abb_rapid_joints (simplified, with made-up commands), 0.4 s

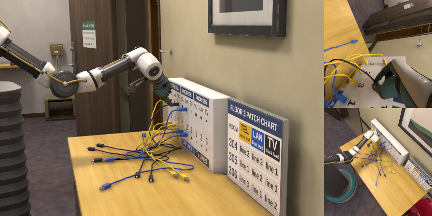R joints 45 16 66 46 -74 -94, 679 -293 172, 59 -15 -80, 25 97 0, 0, tips 17 39 123, 17 55 125, 6 44 64, -10 41 58, -22 41 52. Torso joints 444. Base. Camera -211 -1814 496, 48 86 -19, 87 -49 -2
MoveAbsJ [45.0,16.0,66.2,46.0,-73.7,-93.7], v10, fine, tool0;
g_MoveTo 0.0;
Set_thumb [17.1,39.1,123.3];
Set_index [17.3,54.6,124.7];
Set_middle [6.3,44.1,64.4];
Set_ring [-10.2,41.3,57.6];
Set_little [-21.7,41.3,52.2];
Set_torso [443.9];
Set_base [0.0,0.0,0.0];

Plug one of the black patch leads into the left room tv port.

MoveAbsJ [43.1,16.9,72.8,46.2,-76.6,-90.4], v80, fine, tool0;
g_MoveTo 20.8;
Set_thumb [14.5,21.1,124.3];
Set_index [14.5,72.1,125.5];
Set_middle [6.4,43.2,71.7];
Set_ring [-10.2,40.3,65.6];
Set_little [-20.6,38.9,59.3];
Set_base [0.3,-0.1,0.0];
